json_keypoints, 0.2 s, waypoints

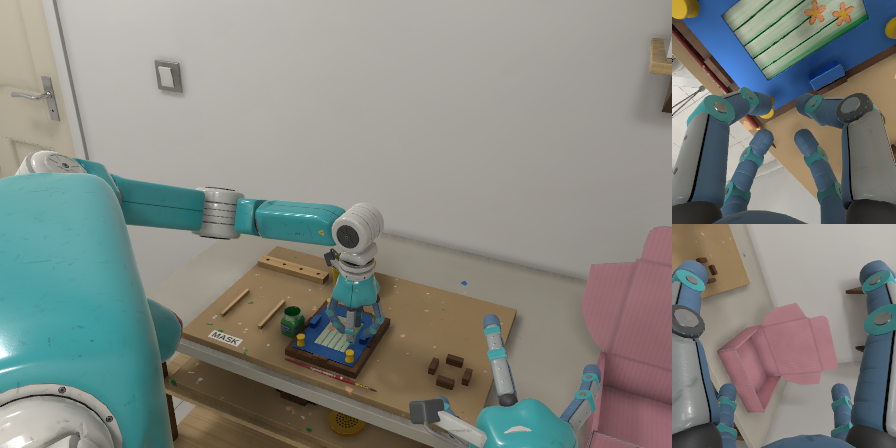R 438 -284 361, 59 78 -22, 78 -48 40, 126, tips 0 -73 123, 72 0 123, 0 72 123, -72 0 123. L 489 161 93, 0 1 -100, 61 79 1, 29, tips 0 21 123, 21 0 123, 0 -21 123, -21 0 123. Base. Camera 104 -590 771, 37 80 -48, 91 -41 1
{"right": {"points": [367.0, -376.8, 387.2, 381.0, -248.5, 331.7, 494.8, -318.6, 390.6], "thumb": [0.0, -72.5, 123.2], "index": [72.4, 0.0, 123.3], "middle": [0.0, 72.4, 123.3], "ring": [-72.4, 0.0, 123.3]}, "left": {"points": [489.2, 160.0, 213.1, 504.5, 180.1, 93.2, 474.3, 141.2, 92.9], "thumb": [0.0, 21.3, 122.9], "index": [21.2, 0.0, 123.0], "middle": [0.0, -21.4, 123.1], "ring": [-21.2, 0.0, 123.2]}, "base": [0.0, 0.0, 0.000]}

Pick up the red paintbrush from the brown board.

{"right": {"points": [367.0, -376.9, 387.3, 381.0, -248.7, 331.7, 494.8, -318.7, 390.7]}, "left": {"points": [486.0, 136.1, 212.7, 497.5, 158.5, 92.8, 474.5, 115.1, 92.5], "thumb": [0.0, 21.3, 122.8], "index": [20.8, 0.0, 122.3], "middle": [0.0, -21.6, 123.3], "ring": [-21.8, 0.0, 122.8]}}
